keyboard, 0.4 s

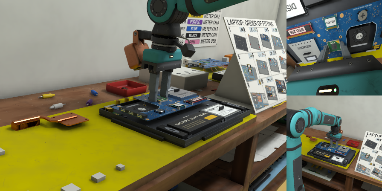R 62 230 850, 0 100 0, -63 0 -78, 37. Camera 1086, 3 27 96, 100 -10 0

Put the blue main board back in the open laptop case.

> f9 x12
